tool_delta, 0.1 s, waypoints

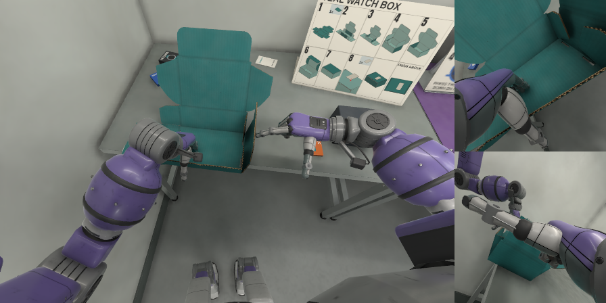R 132 441 285, -58 80 13, -79 -59 17, 40, tips 123 19 41, 29 108 122, 5 40 64, -10 37 59. L -116 511 259, -3 98 -18, -13 -19 -97, 96, tips 15 12 123, 21 -106 124, 4 -106 125, -13 -107 121. Base. Head -6 60. Camera 1390, 0 87 50, 100 0 0

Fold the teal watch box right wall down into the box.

R497518508502504494501t500500500i500502499m500500500r500500500 L499501505499500500500t500499500i500500500m500497499r500500500 B500500500 E499499
